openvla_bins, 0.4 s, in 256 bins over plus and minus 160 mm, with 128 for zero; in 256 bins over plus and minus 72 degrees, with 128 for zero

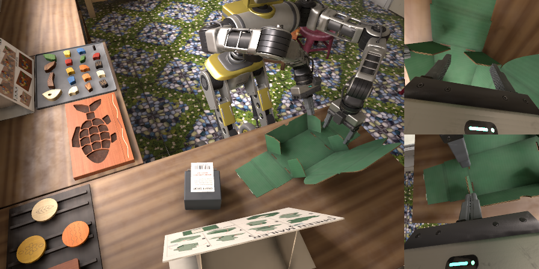R 436 -91 1092, 31 91 28, -86 39 -33, 0. L 502 -7 1019, 1 66 75, 52 64 -57, 85. Base. Camera 867, 0 -64 -77

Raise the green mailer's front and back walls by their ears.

129 129 127 126 129 127 12 129 129 127 128 128 128 196 128 128 128
